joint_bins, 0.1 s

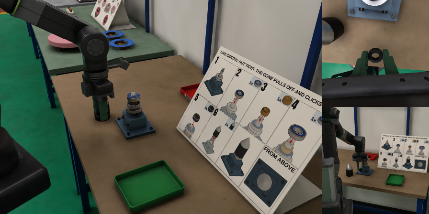R joints 24 14 109 0 57 -13, 337 -197 89, 1 0 -100, -21 -98 0, 29. Torso joints 391. Base. Camera -135 -875 595, 63 58 -51, 68 -74 0

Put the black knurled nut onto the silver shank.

127 127 119 127 137 92 0 128 128 128 128
